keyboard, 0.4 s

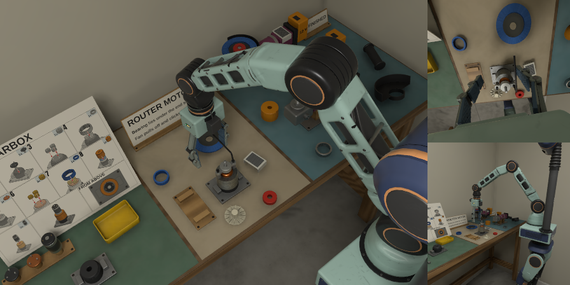R -108 988 717, 1 100 0, 74 -1 68, 88. Base. Camera 1118, -8 80 60, 100 10 0

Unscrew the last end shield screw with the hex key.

> d41 r12 w6 k6 e1 l5 x39
